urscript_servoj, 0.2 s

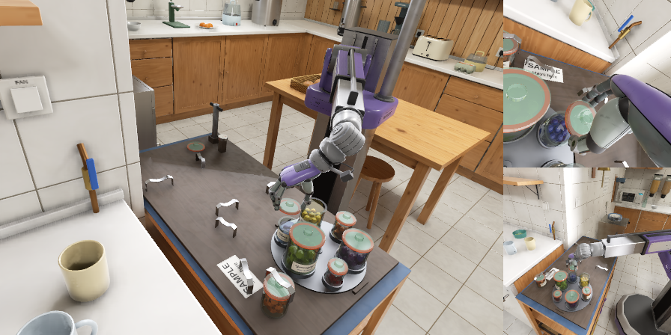R joints -26 87 199 -36 -76 77, 752 226 143, 1 0 -100, 70 -71 1, 59, tips 15 7 123, 24 81 123, 6 82 123, -8 29 64, -17 31 56. Torso joints 702. Base. Camera 1367 521 674, -69 -49 -54, -63 77 11
servoj([-0.4482, 1.5133, 0.199, -0.6344, -1.3228, 1.3440])
rq_move(93)
set_thumb([0.015, 0.007, 0.123])
set_index([0.024, 0.081, 0.123])
set_middle([0.006, 0.082, 0.123])
set_ring([-0.008, 0.029, 0.064])
set_little([-0.017, 0.031, 0.056])
set_torso([0.702])
set_base([0.000, 0.000, 0.0000])

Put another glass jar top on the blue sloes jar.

servoj([-0.4679, 1.5038, 0.212, -0.6363, -1.3578, 1.3977])
rq_move(134)
set_thumb([0.016, 0.021, 0.121])
set_index([0.024, 0.071, 0.122])
set_middle([0.006, 0.072, 0.122])
set_ring([-0.008, 0.029, 0.063])
set_little([-0.016, 0.030, 0.058])
set_base([0.000, 0.000, 0.0001])
